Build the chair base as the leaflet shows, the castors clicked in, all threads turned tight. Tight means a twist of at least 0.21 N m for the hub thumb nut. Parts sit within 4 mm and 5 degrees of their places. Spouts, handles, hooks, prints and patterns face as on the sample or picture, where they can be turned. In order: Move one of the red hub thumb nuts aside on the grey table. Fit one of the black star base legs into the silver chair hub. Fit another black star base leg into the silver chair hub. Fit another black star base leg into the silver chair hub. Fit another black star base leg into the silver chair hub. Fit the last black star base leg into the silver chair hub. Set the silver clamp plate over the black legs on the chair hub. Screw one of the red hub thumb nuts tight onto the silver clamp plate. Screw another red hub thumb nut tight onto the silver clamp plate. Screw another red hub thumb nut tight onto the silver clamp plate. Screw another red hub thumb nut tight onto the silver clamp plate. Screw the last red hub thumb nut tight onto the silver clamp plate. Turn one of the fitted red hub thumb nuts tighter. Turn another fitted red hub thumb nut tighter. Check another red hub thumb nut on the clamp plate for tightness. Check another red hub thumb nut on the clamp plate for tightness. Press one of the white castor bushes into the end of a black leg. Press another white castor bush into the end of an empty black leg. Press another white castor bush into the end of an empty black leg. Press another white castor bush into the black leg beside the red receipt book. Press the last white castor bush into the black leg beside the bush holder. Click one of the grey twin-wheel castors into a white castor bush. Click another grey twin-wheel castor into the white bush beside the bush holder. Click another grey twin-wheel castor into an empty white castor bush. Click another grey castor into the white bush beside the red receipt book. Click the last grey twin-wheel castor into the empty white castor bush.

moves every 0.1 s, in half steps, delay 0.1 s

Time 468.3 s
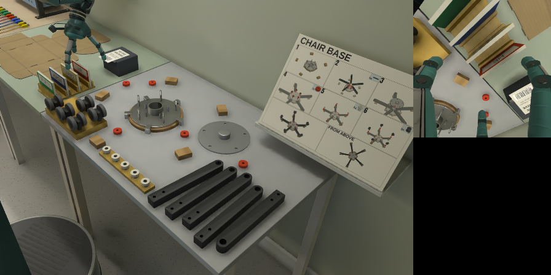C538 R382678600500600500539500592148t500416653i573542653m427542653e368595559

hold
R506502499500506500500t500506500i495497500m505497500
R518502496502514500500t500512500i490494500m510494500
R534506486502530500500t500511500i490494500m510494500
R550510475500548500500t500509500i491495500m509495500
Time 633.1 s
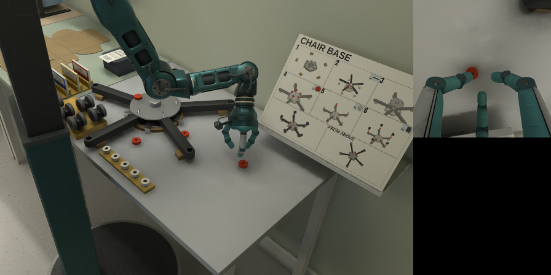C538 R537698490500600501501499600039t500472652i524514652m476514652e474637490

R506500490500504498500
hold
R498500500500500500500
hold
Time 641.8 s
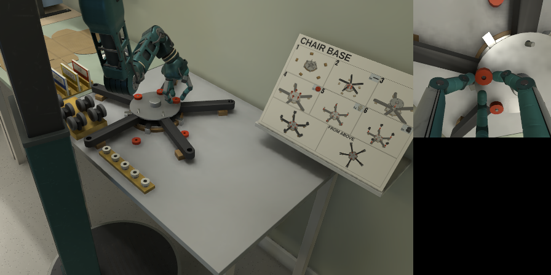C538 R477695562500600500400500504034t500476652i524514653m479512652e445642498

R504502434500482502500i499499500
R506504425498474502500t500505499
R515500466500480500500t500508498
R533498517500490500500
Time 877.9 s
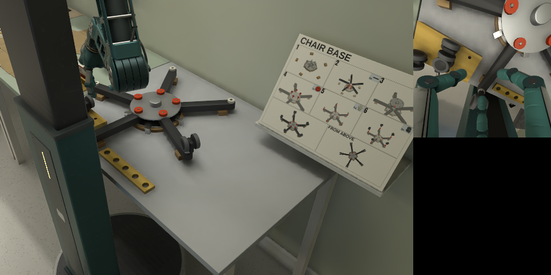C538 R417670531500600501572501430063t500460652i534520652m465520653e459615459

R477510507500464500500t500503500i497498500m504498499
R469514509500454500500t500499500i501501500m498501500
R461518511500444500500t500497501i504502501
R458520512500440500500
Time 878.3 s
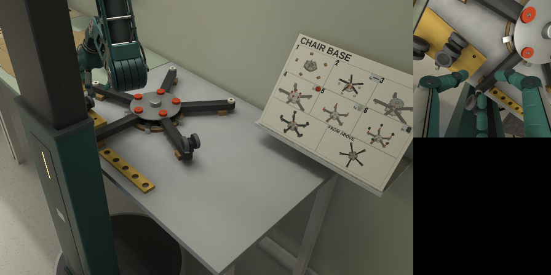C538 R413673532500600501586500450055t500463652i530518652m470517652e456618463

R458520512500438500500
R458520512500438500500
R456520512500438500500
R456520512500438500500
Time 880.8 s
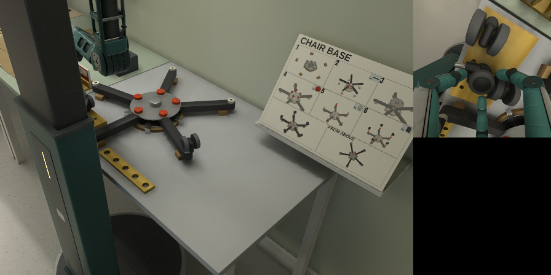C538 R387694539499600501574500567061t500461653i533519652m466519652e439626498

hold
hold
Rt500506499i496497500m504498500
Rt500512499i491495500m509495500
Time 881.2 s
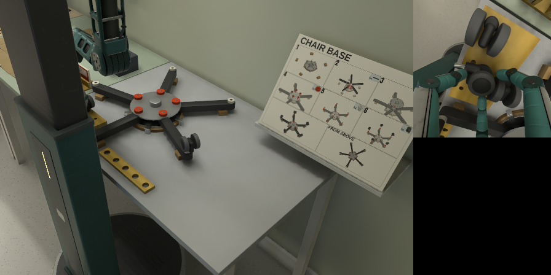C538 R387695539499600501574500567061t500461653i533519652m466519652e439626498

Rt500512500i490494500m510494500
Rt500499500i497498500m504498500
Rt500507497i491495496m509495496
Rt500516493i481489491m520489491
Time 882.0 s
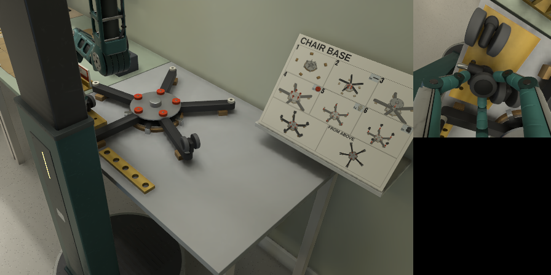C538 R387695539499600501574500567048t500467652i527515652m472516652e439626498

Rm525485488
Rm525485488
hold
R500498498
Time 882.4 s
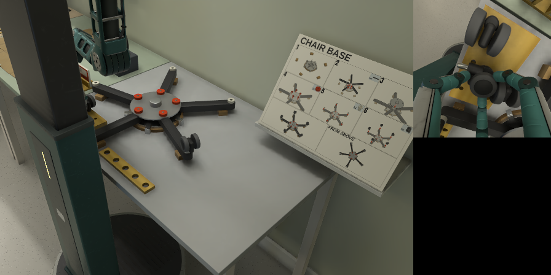C538 R387695539499600501574500567048t500467652i527515652m472516652e439626498

R497494497
R497492497
R497490497
R497488497
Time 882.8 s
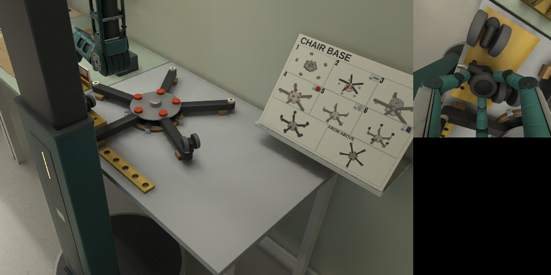C538 R386694539499600501574500567048t500467652i527515652m472516652e439626498

R498486498
R498488500i477485488m524485488
R500494500i477485488m524484488
Ri477485488m524484488
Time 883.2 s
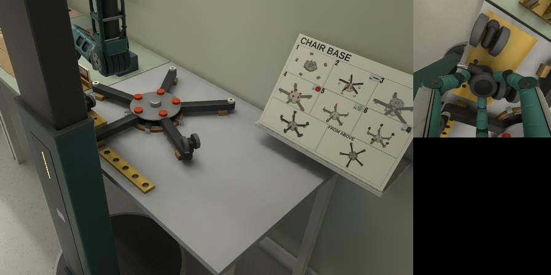C538 R386692538499600501574500567048t500467652i527515652m472516652e439626498

Rt500522491i477485488m524484488
Ri477485488m524484488
R500490500i477485488m524484488
R500472500i477485488m524484488
R501446504i477485488m524484488
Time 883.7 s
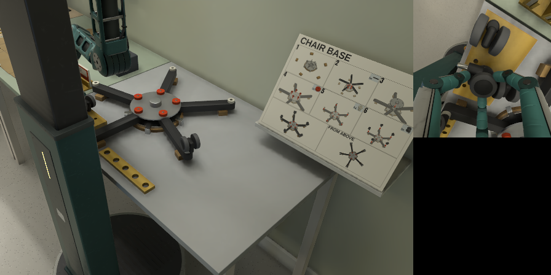C538 R386691538499600501574500567048t500467652i527515652m472516652e440626497

R505422511503500497500i477485488m524484488
R516426535510500492500i477485488m524484488
R534458568519500483500i477485488m524484488
R549484589526500480500i477485488m524484488
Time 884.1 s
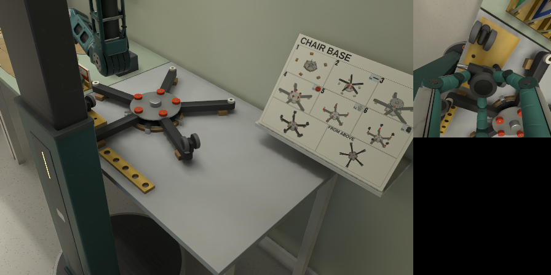C538 R388677542501600504574496567048t500467652i527515651m472516652e439626498

R560496593528500479500i478485488m524484488
R569500587528500479500i478485488m524484488
R576502581528500479500i478485489m524483488
R582502574528500479500i478485489m524483488
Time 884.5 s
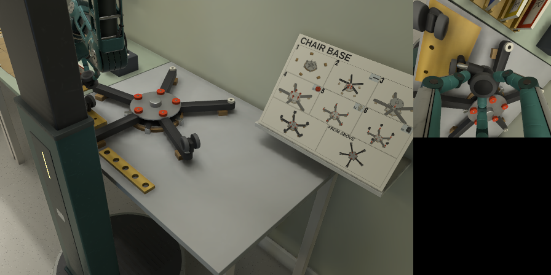C538 R400675561516596523572473564047t500467652i526515651m472516652e437625503

R589502566528500479500i478485489m523483488
R595502559528500479500i478485489m523483488
R598502554526500480500i478484489m523483488
R603502547526500480500i478484489m523483488
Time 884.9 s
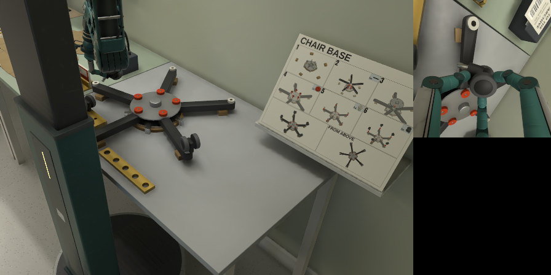C538 R419675576529586541567451556047t500467652i526515651m472516652e438626501

R607502538526500480500i478484489m523483488
R609502529526500480500i478484489m523483488
R609502521524498480500i478484489m523483488
R612504514525498482500i478484489m523483488
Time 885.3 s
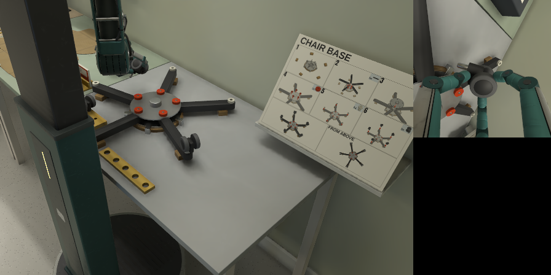C538 R442675585540573556559433545047t500467652i526515651m472516652e441626496

R614504507525500482500i478484489m523483488
R614504497525500482500i478484489m523483488
R614502489523500483500i478484489m523482488
R613502483523500483500i479484489m523482488
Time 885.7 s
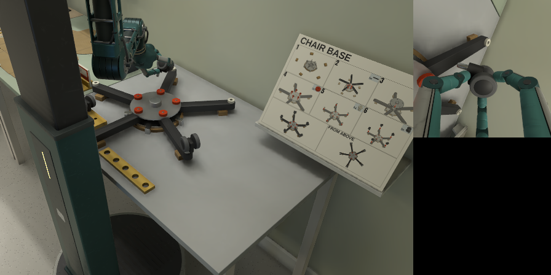C538 R466675587548556567550419532047t500467652i526515651m472516652e440625489

R612504477523500483500i479484489m523482488
R610504469523500483500i479484489m523482488
R607504464523502483500i479484489m523482488
R601504459521502483500i479484489m523482488
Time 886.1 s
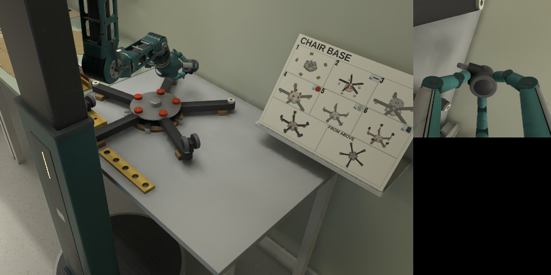C538 R490675583553539575539410519047t500467652i526515651m472516652e435625486

R592502455519502485500i479484489m523482488
R586502452517502486500i479484489m523482488
R579502451516502488500i479484489m523482488
R577502450516500488500i479483489m522482488
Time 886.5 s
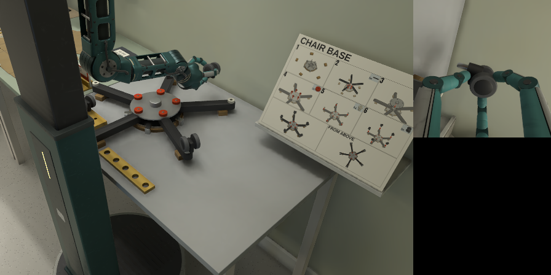C538 R510675574557522579529405505047t500467652i526515651m472516652e433625490

R574502446516500488500i479483489m522482488
R568510446514500489500i479483489m522482488
R557522452512500489500i479483489m522482488
R539532465508500492500i479483489m522482488
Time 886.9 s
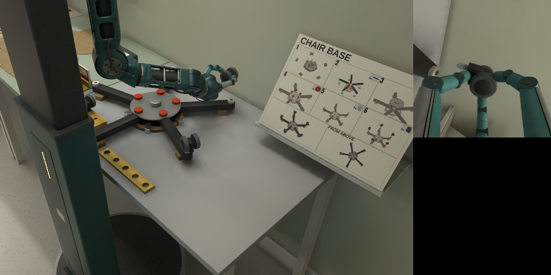C538 R526675563558507581522403494047t500467652i526515651m472516652e440626496

R518538482i479483489m522482488
R505530495502502498500i479483489m522482488
R500514500500502500500i479483489m522482488
Rt500523490i479483489m522481488
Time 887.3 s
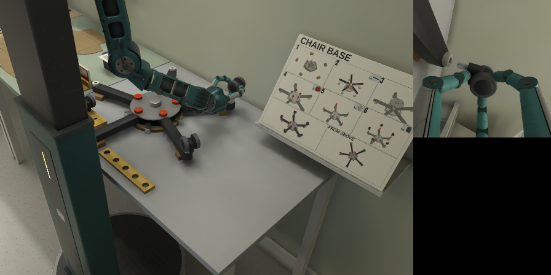C538 R532682558558501581518402489047t500467652i526515651m472516652e449625498

Ri480483489m522481488
R498500500i480483489m522481488
Ri480483489m522481488
Ri480483489m522481488
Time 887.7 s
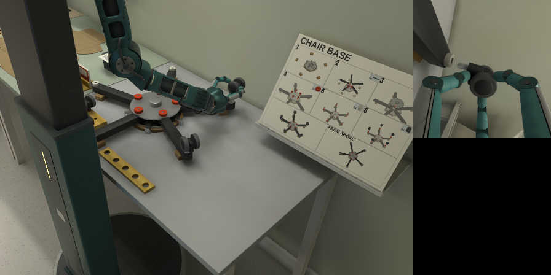C538 R531682558559502581518402489047t500467652i527515651m472516652e449625498

Ri480483489m522481488
Ri480483489m522481488
Ri480483490m522481488
R500500500i480483490m522481488
R499506504i480483490m522481488
R500512508i480483490m522481488
R499514506i480483490m522481488
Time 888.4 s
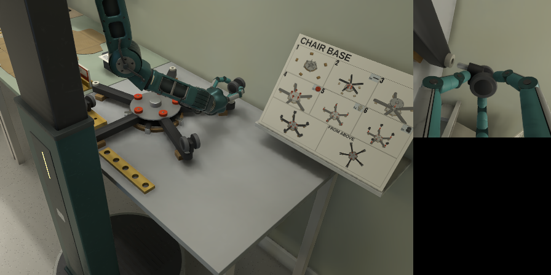C538 R531683558559502581518402489047t500467652i527515651m472516652e449625498

R500514502i480483490m522481488
R502512500i480483490m522481488
R502510500i480483490m522481488
R500506498t500523490i480483490m522481488
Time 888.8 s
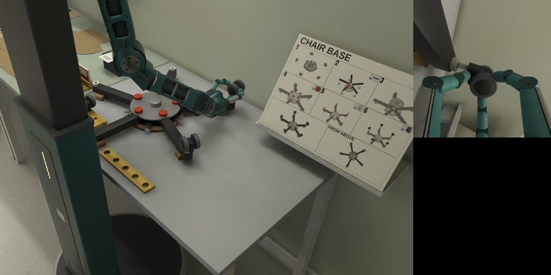C538 R531686559559502581518402489047t500467652i527515651m472516652e452625499

R500504500i480483490m522481488
Ri480483490m522481488
Ri480483490m522481488
Ri480483490m522481488
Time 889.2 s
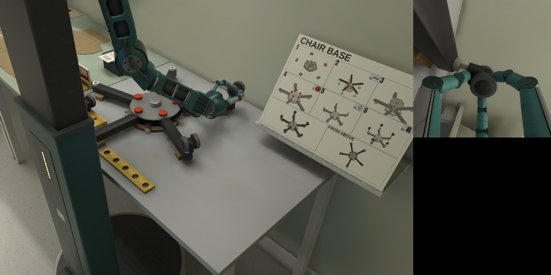C538 R531687559559502581518402489047t500467652i527515651m472516652e453625499

R500504500i480483490m522481488
R500510500i480483490m522481488
R500514500i480483490m521481488
R500514500i481483490m521481488
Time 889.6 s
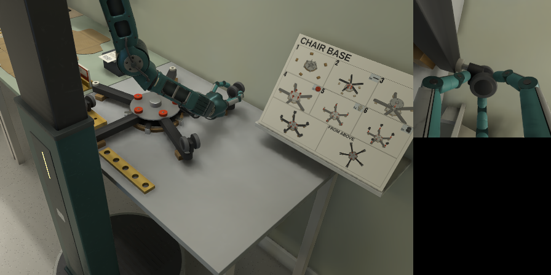C538 R531688559559502581518402489047t500467652i527515651m472516652e454625499

Ri481483490m521481488
Ri481483490m521481488
Ri481483490m521481488
Ri481483490m521481489
R500500500t500518493i485488493m517486492
Rt500506498i495495498m506495498
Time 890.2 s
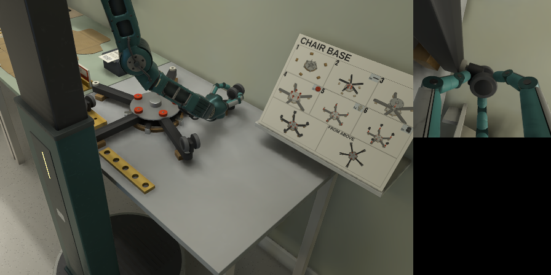C538 R531690559559502581518402489047t500467652i527515651m472516651e456624500

Rt500499500i501500500m499500500
R500498500t500499500
R500496500t500498500i501501500m499501500
R497496497t500497500i502501500m498501500
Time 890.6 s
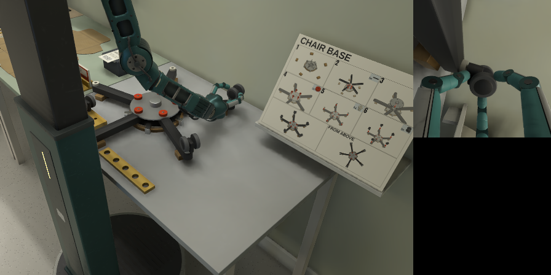C538 R531690559559502581518402489051t500466652i528516652m470517652e456624500

R494496491t500496500i503502500m496502500
R486496483t500497500m497502500
R480494476i503502500
R479490472i503502500
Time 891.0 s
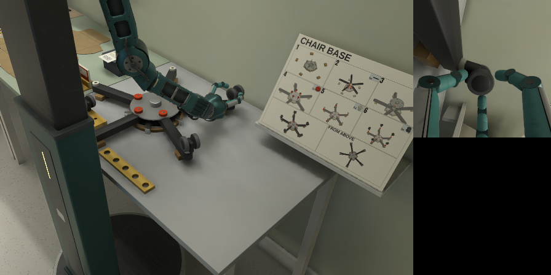C538 R530689557559502581518402489058t500461652i531518652m467519652e453625499

R480484474m499501500
R488472482
R497456495500498500500
R503434503493490506500
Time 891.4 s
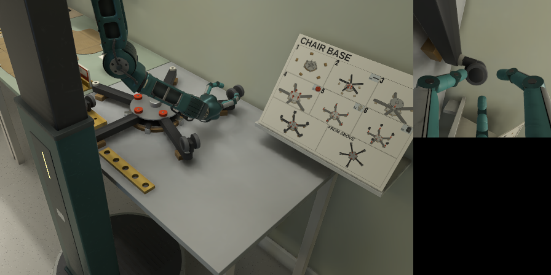C538 R526685552559502581518402490061t500461652i534519652m466520652e444626497

R506422507482482512500i501500501m500500501
R512444510467472518500
R517474513457462520500
R520490514451456521500
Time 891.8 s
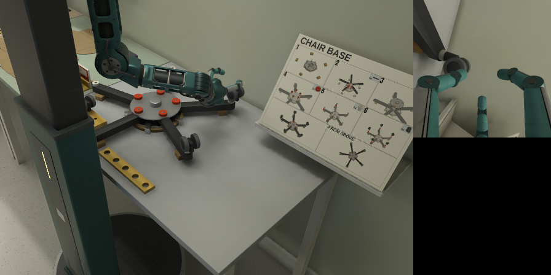C538 R527672553547518586526404505062t500461652i534520653m466520653e442626496

R520494516447454518500
R518496518445454512500
R517496519444454508500
R515494519446456504500
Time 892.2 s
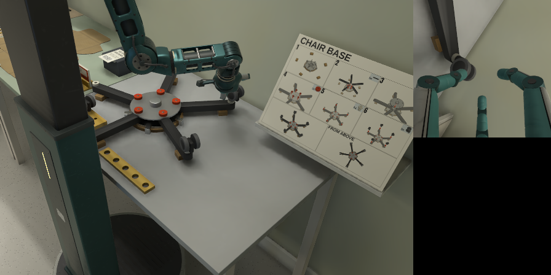C538 R530672556515555582529418549062t500461652i535520653m466520653e462623501

R513494520445456500500
R513496522444456496500
R513496522445456492500
R513496520447456485500
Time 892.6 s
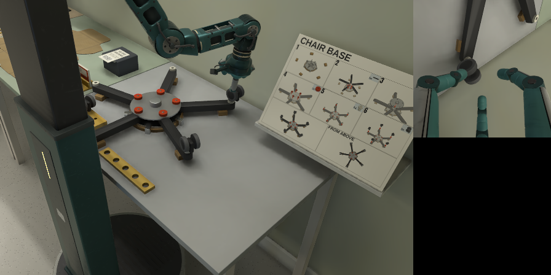C538 R532672559492583554508446584062t500461652i535520653m466520653e478615514

R510498518449456481500
R508498519450458478500
R508500519456462477500
R507510513469474482500
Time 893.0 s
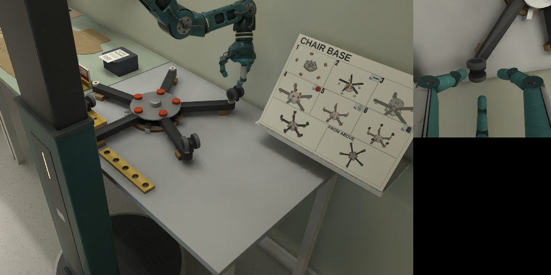C538 R534672562492598516474482595062t500461652i535520653m466520653e483607529

R503520505483484489500
R502516500
R502506500499498496500
hold
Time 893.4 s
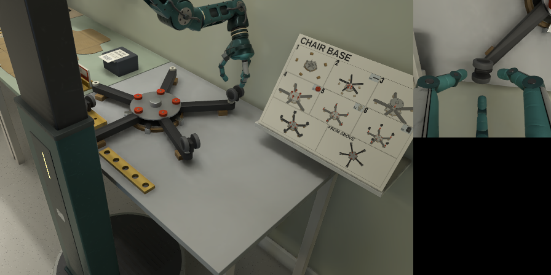C538 R535675564499600500460500592062t500461652i535520653m466520653e482604535

hold
hold
hold
R498500498502504500500
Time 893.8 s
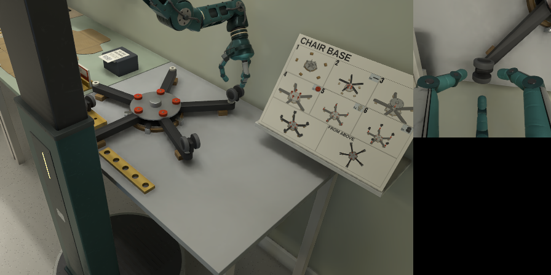C538 R535675564501600500460500592062t500461652i535520653m466520653e481605535

R497502497502508500500
R497516497503514497500
R495532497503516495500
R497544497502512498500
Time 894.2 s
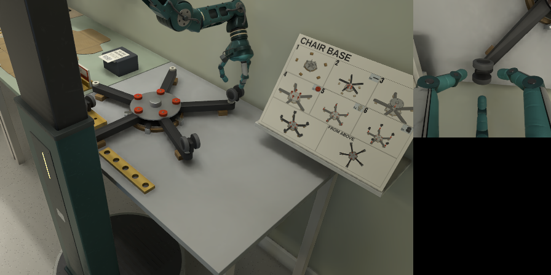C538 R535676563502600502465499594062t500461652i535520653m466520653e481605534

R500546500
R500536502
R498524500
hold
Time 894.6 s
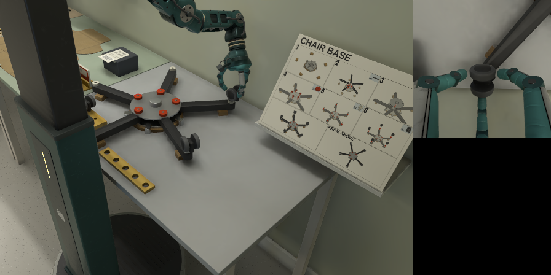C538 R535685563503600502470499595062t500461652i535520653m466520653e483602537

hold
R500500500
hold
hold
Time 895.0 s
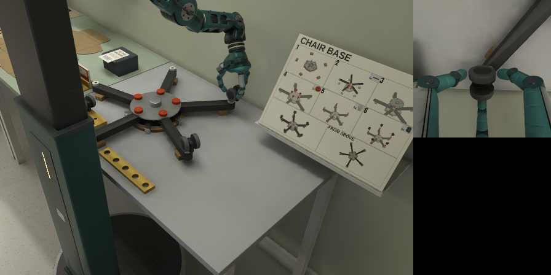C538 R534687563503600502470499595062t500461652i535520653m466520653e484602537

hold
hold
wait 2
R500500502
hold
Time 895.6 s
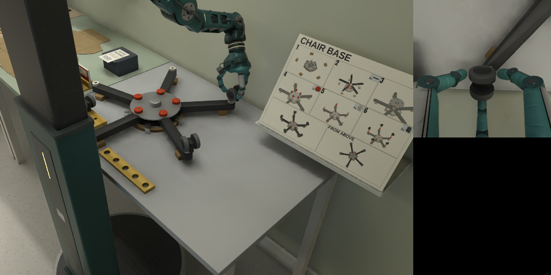C538 R535687563503600502470499595062t500461652i535520653m466520653e484601537

hold
hold
Rt500505501i495497500m505497500
Rt500511501i490494500m510494500
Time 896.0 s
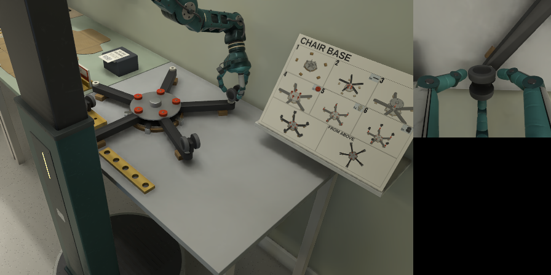C538 R535687563503600502470499595062t500461652i534520653m466520653e484601538

Rt500512500i489494500m511494500
Rt500503498i495497498m504498498
R500500500t500510495i485492493m512493494
Rt500518492i477486488m520488489
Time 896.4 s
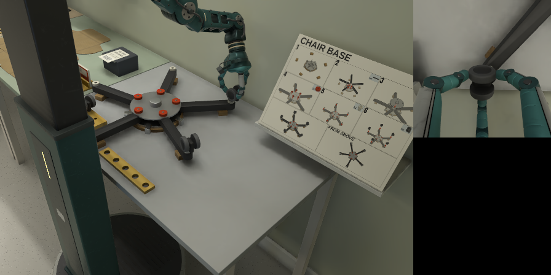C538 R535686563503600502470499595052t500465653i530518653m472516653e484601537

Rt500520493i476486489m521488490
Rt500519493
Ri477486489m519489491
Ri477486489
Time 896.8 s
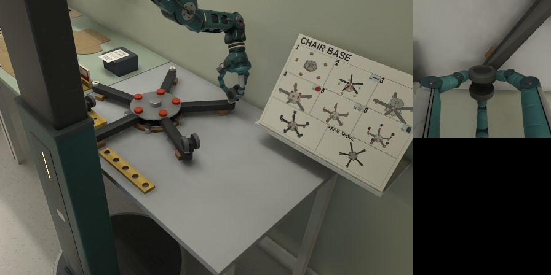C538 R535687563503600502470499595049t500466652i529517652m474515651e484601537

Ri477486489
R500500502500492500500
R503498505498478500500
R503498505498468500500
R503498505500464500500
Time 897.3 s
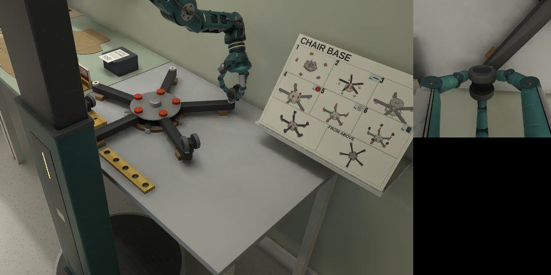C538 R535686564502600502463499593049t500466652i529517652m474515651e483602537

R503500503500464500500i477485489
R503498503500466500500i477485489
R501498506500466500500i477485489
R501500506502464500500i478485489
